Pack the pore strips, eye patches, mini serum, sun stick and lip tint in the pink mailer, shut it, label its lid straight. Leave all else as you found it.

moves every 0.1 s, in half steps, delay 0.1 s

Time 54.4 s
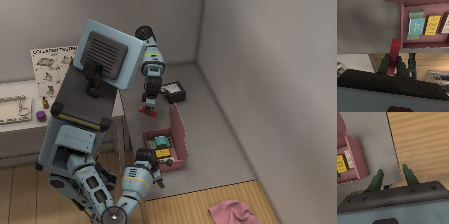C544 R510840484534594508524500403053e466798407 L488821577490599505498505400021e480748650

L532530403497484474500
L550540411499484470500
L562548421499486468500
L569554431499488466500
L569556443501488468500
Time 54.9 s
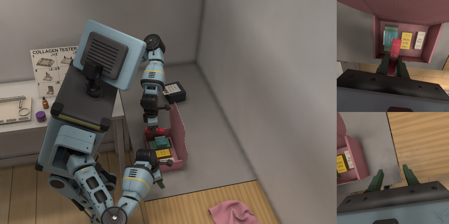C544 R510840484534594508524500403053e466798407 L500831553515599505514503401021e493743622

L565554455503488472500e524522418
L547548471500488480500e515518438
L526538483500490488500e511516460
L512522492e506512480
Le502504494
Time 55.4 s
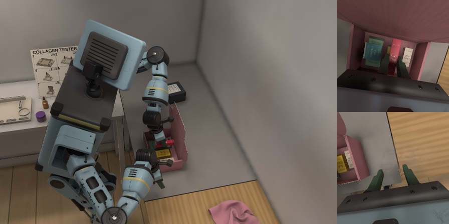C544 R510840484534594508524500403053e466798407 L513843544532594509525501403021e499748604

hold
L500498500500500498500
hold
L500500500500500500500
L500504498
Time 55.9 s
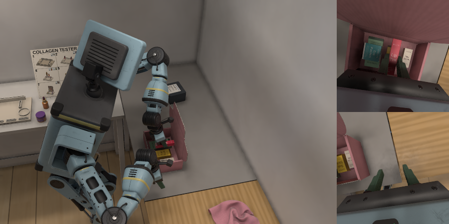C544 R510840484534594508524500403053e466798407 L513843544533594509525500403021e499748603

L498526498
L496548498
L498556496498500500500
L498554498
L498540500
